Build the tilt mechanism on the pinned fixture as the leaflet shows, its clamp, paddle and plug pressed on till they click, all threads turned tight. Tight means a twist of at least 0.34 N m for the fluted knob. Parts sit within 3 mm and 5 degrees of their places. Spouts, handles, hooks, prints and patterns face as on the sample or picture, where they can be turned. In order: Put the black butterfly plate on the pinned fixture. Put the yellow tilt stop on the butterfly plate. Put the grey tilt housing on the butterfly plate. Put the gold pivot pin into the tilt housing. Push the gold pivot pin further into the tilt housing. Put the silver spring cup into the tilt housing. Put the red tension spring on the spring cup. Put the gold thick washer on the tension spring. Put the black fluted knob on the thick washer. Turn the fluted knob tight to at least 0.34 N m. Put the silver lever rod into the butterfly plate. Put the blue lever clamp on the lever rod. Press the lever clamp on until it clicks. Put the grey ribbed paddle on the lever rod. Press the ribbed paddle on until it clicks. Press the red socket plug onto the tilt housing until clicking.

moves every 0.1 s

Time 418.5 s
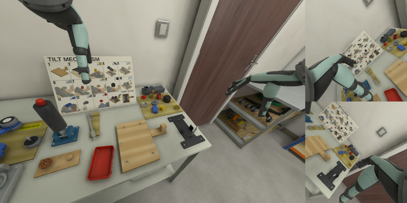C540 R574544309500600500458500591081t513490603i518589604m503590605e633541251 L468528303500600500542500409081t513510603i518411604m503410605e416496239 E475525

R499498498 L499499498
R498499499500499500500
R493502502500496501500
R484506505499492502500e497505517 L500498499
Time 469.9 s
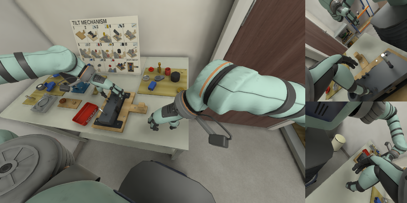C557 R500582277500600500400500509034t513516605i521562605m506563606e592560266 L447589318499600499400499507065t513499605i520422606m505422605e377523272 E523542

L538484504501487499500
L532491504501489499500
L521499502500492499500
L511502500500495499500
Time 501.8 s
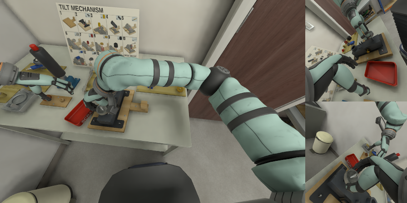C559 R455590294499600498400499510038t513513604i520563606m505563606e550560304 L412585307500600500413500452065t513499605i520422606m505422605e370529229 E494542

R502521499
R502515499
R501509499t501515498
R501504499t500515498
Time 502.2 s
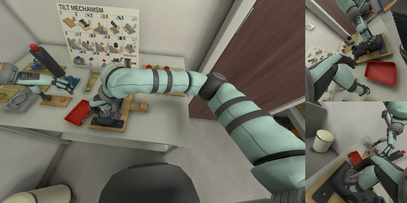C559 R455596294499600498400499510038t514512605i519563605m505563605e550566303 L412585307500600500413500452065t513499605i520422606m505422605e370529229 E494542

Ri500492499
hold
hold
Rt500507499i499496499m500497499
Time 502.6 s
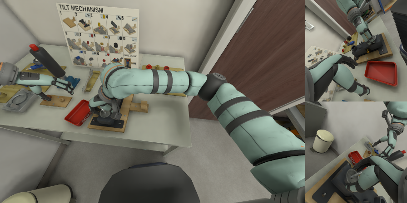C559 R455596294499600498400499510038t514513605i520563605m505563605e550566303 L412585307500600500413500452065t513499605i520422606m505422605e370529229 E494542

Rt501500500i499500500m500499500
Rt500499500i500501500m500501500
Rt500499500i500502500m500502500
Rt500498500i500502500m500502500
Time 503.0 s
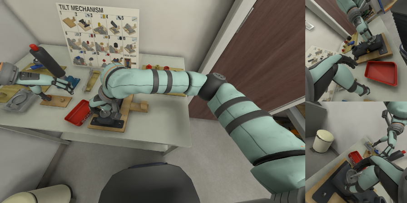C559 R455596294499600498400499510042t514510605i520565605m505565605e550566303 L412585307500600500413500452065t513499605i520422606m505422605e370529229 E494542

Rt500497500i500503500m500503500
Rt499493500i500508500m500509500
Rt499493500i500509500m500510500
Rt499495500
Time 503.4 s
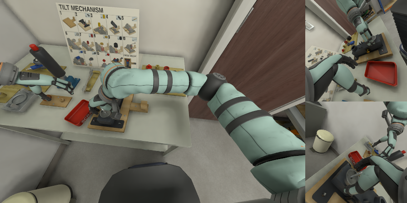C559 R455596294499600499400499510057t513504605i520573605m505574605e550566303 L412585307500600500413500452065t513499605i520422606m505422605e370529229 E494542

hold
hold
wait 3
R502494500500501500500
R504488502501503500500
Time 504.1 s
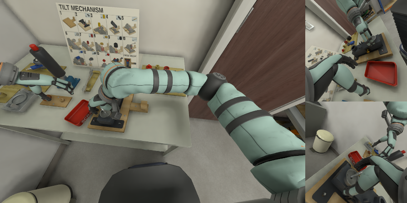C559 R455595294499600498401499510060t513502605i520575605m505576605e550565303 L412585307500600500413500452065t513499605i520422606m505422605e370529229 E494542

R511484511501507500500
R522484523500512500500
R530486531500515500500
R534489536500517500500
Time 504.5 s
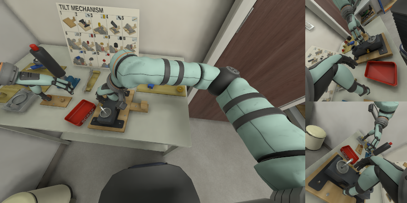C559 R463589304499600499404499527060t513502605i520575605m505576605e559560304 L413585307500600500413500452065t513499605i520422606m505422605e370529229 E494542

R535492537500518500500e529497499
R534493537500518500500
R534495537501518499500
R534496537501518499500
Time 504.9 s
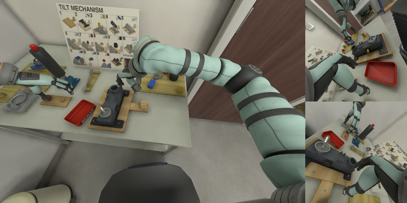C559 R478587321499600500415499552060t513502605i520575605m505576605e572558304 L412585307500600500413500452065t513499605i520422606m505422605e369529229 E494542

R535496538500518500500
R535497538500518500500
R535499537500518499500
R535500537501518499500
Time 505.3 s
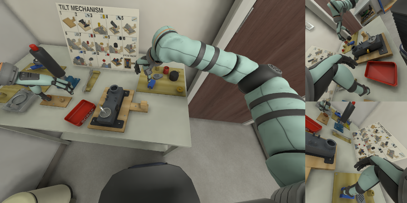C559 R494586338499600499433500574060t513502605i520575605m505576605e581556302 L412585307500600500413500452065t513499605i520422606m505422605e369529229 E494542

R535501537501518500500
R534502537500517500500
R534504537500517499500
R534506537501518499500
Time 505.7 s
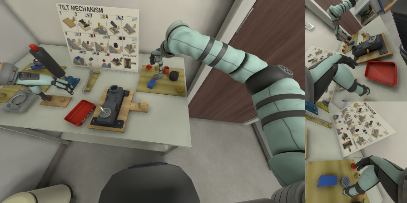C559 R509588356499600499455500589060t513502605i520575605m505576605e585555300 L412585307500600500413500452065t513499605i520422606m505422605e369529229 E494542

R533510535501518499500
R530514533501517500500
R523517525501514500500
R514517514501510499500
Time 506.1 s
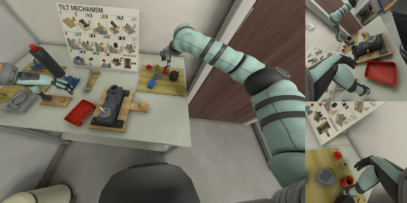C559 R522595370500600500479500598060t513502605i520575605m505576605e585557300 L412585307500600500413500452065t513499605i520422606m505422605e369529229 E494542

R506512506501506499500
R502505501500503500500
hold
hold
hold
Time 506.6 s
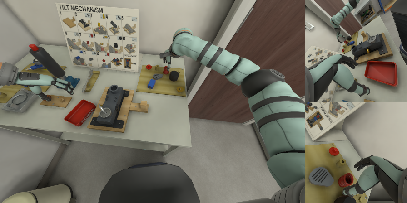C559 R523598372500600500485500599060t513502605i520575605m505576605e584559300 L412585307500600500413500452065t513499605i520422606m505422605e369529229 E494542

hold
R501504498t500505500i500495500m500494500
R501509497t500510500i500489500m500489500
R501511498t500511500i500488500m500488500
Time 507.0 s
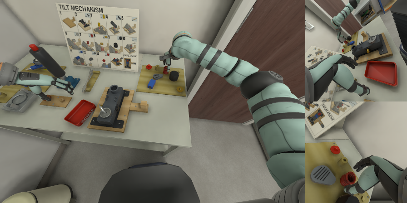C559 R523601371500600500484500599046t513509605i520568605m505568605e584560300 L412585307500600500413500452065t513499605i520422606m505422605e369529229 E494542

R501510499t500511500i500488500m500488500
R501508499t500510500i500495500m500495500
R501505499t500505500i500495500m500495500
Rt500502499m500497499
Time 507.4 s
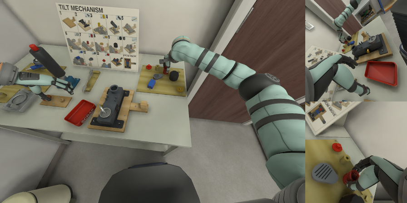C559 R523605372500600500484500599030t513517605i520560606m505560605e584562300 L412585307500600500413500452065t513499605i520422606m505422605e369529229 E494542

Rt500506499i500495499m500495499
Rt501512497i500493498m500494498
hold
Rt501514497i499493499m500493498
hold
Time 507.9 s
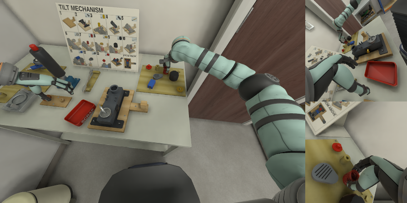C559 R523605372500600500484500599027t513518604i520558605m506558605e584562300 L412585307500600500413500452065t513499605i520422606m505422605e369529229 E494542

R500498498
R499492497500499500500i499493498
R497486495500498500500
R490481487500497500500
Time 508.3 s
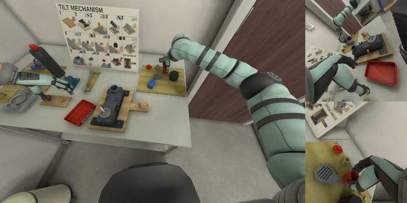C559 R522601370500600500482500598027t513518604i520557605m506558605e584561299 L412585307500600500413500452065t513499605i520422606m505422605e369529228 E494542

R482478478500496500500
R475477470500494500500
R471478465500493500500
R469480463500493500500
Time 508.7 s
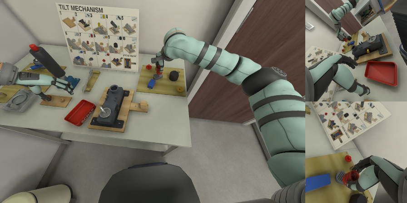C559 R510592357501600501474499596027t513518604i520557605m506558605e584557301 L412585307500600500413500452065t513499605i520422606m505422605e369529229 E494542

R468481462500493500500
R467482461499493500500
R467482461499493501500
R467482462500492501500
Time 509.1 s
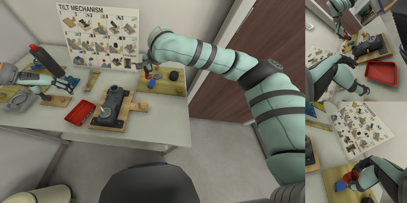C559 R495585340500600501463499593027t513518604i520557605m506558605e578553303 L412585307500600500413500452065t513499605i520422606m505422605e369529229 E494542

R467484461500492500500
R467485461499493500500
R467485462499493501500
R468485461499493501500
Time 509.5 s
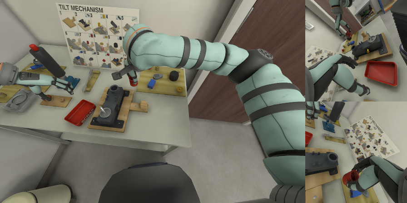C559 R480579323500600500453500588027t513518604i520557605m506558605e567547305 L412585307500600500413500452065t513499605i520422606m505422605e369529229 E494542

R468486461500493500500
R467487461500493500500t502514497
R467488461500493501500
R468490461499493501500
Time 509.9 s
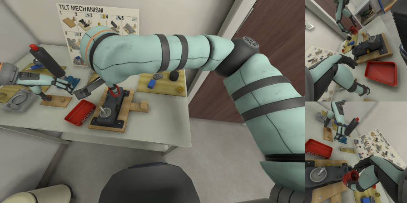C559 R465574306500600501444499583027t513518604i520557605m506558605e552541305 L412585307500600500413500452065t513499605i520422606m505422605e370529229 E494542

R469493463499493501500
R475501471500494501500
R484510479500496500500
R493518489500498500500
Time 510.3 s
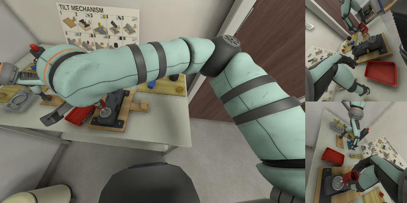C558 R455577295500600500438500578027t513518604i520557605m506558605e540539303 L413585307500600500413500452065t513499605i520422606m505422605e370529229 E494542

R499523496
R501521499
R502515499e501519501
R501508499e501513500
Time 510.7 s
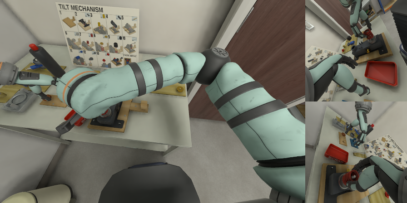C559 R455586294500600500437500578027t513518604i520557605m506558605e539546303 L413585307500600500413500452065t513499605i520422606m505422605e370529229 E494542

hold
hold
hold
R502500499
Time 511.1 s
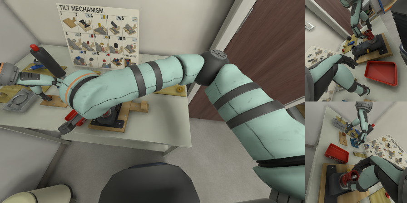C558 R455586295500600500437500578027t513518604i520557605m506558605e539547303 L413586307500600500413500452065t513499605i520422606m505422605e370529229 E494542

R503503499
R502504499
R501504499
R501505499
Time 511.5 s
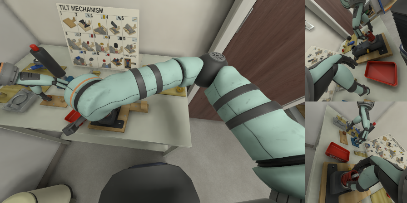C558 R455589294500600500437500578027t513518604i520557605m506558605e540549303 L413586307500600500413500452065t513499605i520422606m505422605e370529229 E494542

R501505499
hold
hold
hold
Rt501507499i499496499m500497499 L501498499
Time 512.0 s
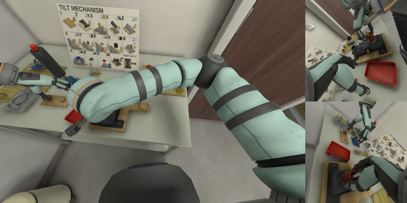C558 R455591294500600500437500578027t513518604i520557605m506558605e540550303 L413586307500600500413500452065t513499605i520422606m505422605e370529229 E494542

Rt500501500i500499500m500499500
Rt500499500i500501500m500501500
Rt500499500i500502500m500502500
Rt500498500i500502500m500503500
Rt500497500i500503500m500503500
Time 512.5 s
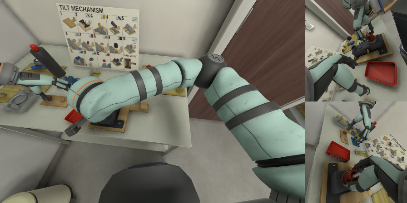C558 R455590294500600500437500578032t513515605i520560605m506561605e540550303 L412585307500600500413500452065t513499605i520422606m505422605e370529229 E494542

Rt500492500i500509500m500509500
Rt500488500i500514500m500514500
Rt500488500i500515500m500514500
hold
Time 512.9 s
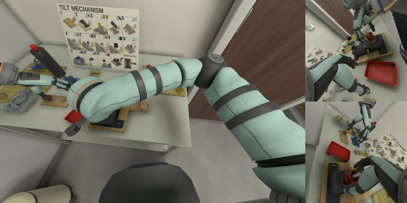C558 R455590294500600500437500578059t513503605i520575606m506575605e540550303 L412585307500600500413500452065t513499605i520422606m505422605e370529229 E494542

hold
hold
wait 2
R502494499
R502486499
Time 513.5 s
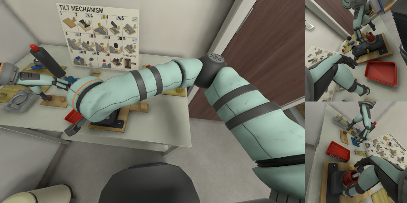C558 R455590294500600500437500578064t513500605i520578606m506577605e540550303 L412585307500600500413500452065t513499605i520422606m505422605e370529229 E494542

R511483504
R527486513
R540492519
R547498522
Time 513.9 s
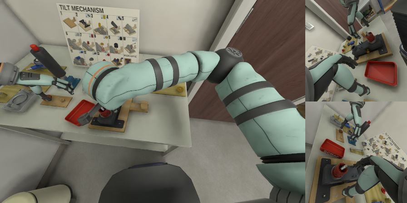C558 R465585300499600500437499578064t513500605i520578606m506577605e552547305 L413586307500600500413500452065t513499605i520422606m505422605e370530229 E494542

R549502523e552513500
R549504523e552515496
R548506523500500499500
R548507523
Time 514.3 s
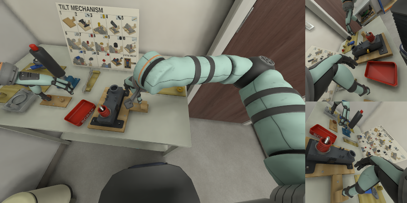C559 R486587310499600500437500578064t513500605i520578606m506577605e575552304 L412585307500600500413500452065t513499605i520422606m505422605e369529229 E494542

R548507524
R548508523
R548510523
R548511523
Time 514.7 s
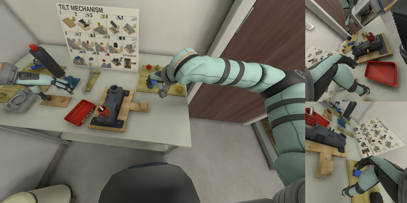C559 R508591321500600500437500578064t513500605i520578606m506577605e596556295 L412585307500600500413500452065t513499605i520422606m505422605e369529229 E494542

R547511523
R547512523
R545514522
R543515520
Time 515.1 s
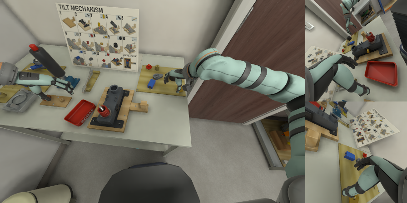C559 R528597332500600500437500578064t513500605i520578606m506577605e611557283 L412585307500600500413500452065t513499605i520422606m505422605e369529229 E494542

R536515517
R524514511
R513510505
R504504501
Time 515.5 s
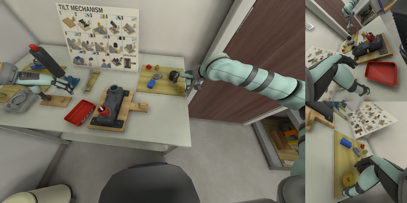C559 R540604337500600500437500578064t513500605i520578606m506577605e616558278 L412585307500600500413500452065t513499605i520422606m505422605e369529229 E494542

hold
hold
R500498499
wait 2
R499498499
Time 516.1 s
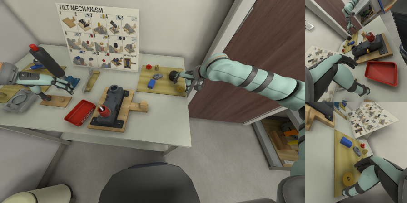C559 R540604337500600500437500578064t513500605i520578606m506577605e616558278 L412585307500600500413500452065t513499605i520422606m505422605e369529229 E494542

hold
hold
hold
R501503498t499505500i500495500m500494500
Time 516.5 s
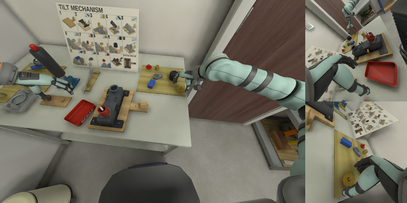C559 R540604337500600500437500578064t513501605i520577606m506577605e616558278 L412585307500600500413500452065t513499605i520422606m505422605e369529229 E494542

R502507498t499511500i500490500m500489500
R502508498t500511500i500489500m500488500
R501508499500499499500t500511500i500489500m500488500
R500506499t500510500i500495500m500495500
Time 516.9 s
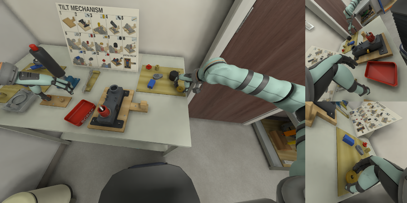C559 R540608337501600500437501577038t513513605i520564606m506563605e616560278 L412585307500600500413500452065t513499605i520422606m505422605e369529229 E494542

R500503499t500503500i500494500m500495500
Rt500499500
Rt500501499m500497499
Rt501508499i499497499m500497499
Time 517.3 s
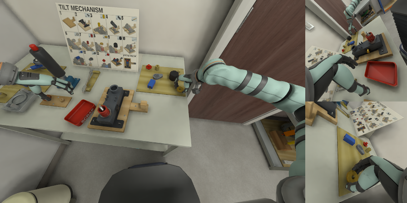C559 R540609337501600500437501577033t513514604i520560606m506560605e616561278 L412585307500600500413500452065t513499605i520422606m505422605e369529229 E494542

Rt501512498i499496499m500496499
Rt500510498i499497499
Ri500496499m500494499
Rt500507499m500495499
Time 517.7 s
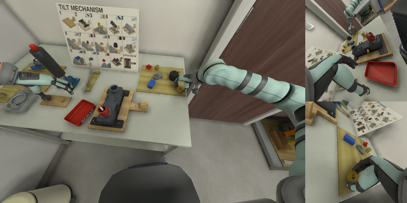C559 R540609337501600500437501577031t513516604i520560605m506560605e616561278 L412585307500600500413500452065t513499605i520422606m505422605e369529229 E494542

R501495499
R501492499
R500488499i499497500
R497485498
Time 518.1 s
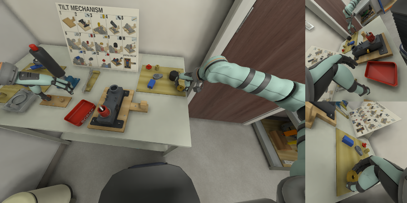C559 R540605337501600500437501577031t513516604i520559605m506560605e616559278 L412585307500600500413500452065t513499605i520422606m505422605e369529229 E494542

R488482493
R477480487
R468480483
R461480480t500510499i500496499m499495499
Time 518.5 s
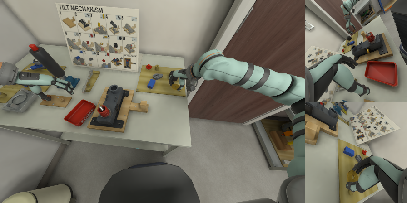C559 R528597331501600500437501577031t513516604i520560605m506560605e612557282 L412585307500600500413500452065t513499605i520422606m505422605e369529229 E494542

R458481478500500501500t500511498m499494498
R457482477i500495499
R456483477
R456484477
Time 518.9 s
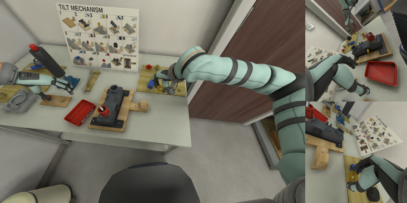C559 R509590321500600500437500578030t513516604i521559605m505560605e599555293 L412585307500600500413500452065t513499605i520422606m505422605e369529229 E494542

R456485476i499496499
R457485477
R457486477
R456487476e452492514
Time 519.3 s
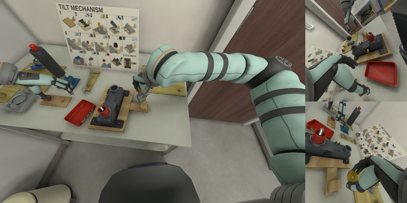C559 R489584311501600500437500578031t513516604i520559605m505560605e580550302 L412585307500600500413500452065t513499605i520422606m505422605e369529229 E494542

R456488476
R456488477
R456490477
R457491476
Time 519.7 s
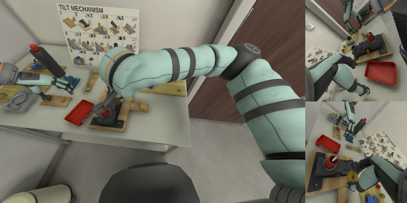C559 R468581301501600500437501578031t513516604i520559605m505560605e557544306 L412585307500600500413500452065t513499605i520422606m505422605e370529229 E494542

R462494478
R468497482
R477501487
R487504492e485508497
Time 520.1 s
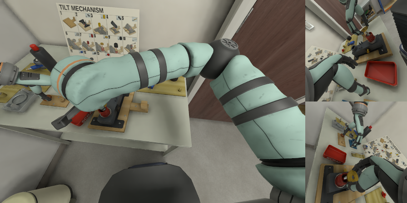C558 R455581295501600500437501577031t513516604i520559605m505560605e541541304 L413585307500600500413500452065t513499605i520422606m505422605e370529229 E494542

R495502496t500509499e494509499
Rt500507499i500497500m500495499
hold
Rt500508499m500496499
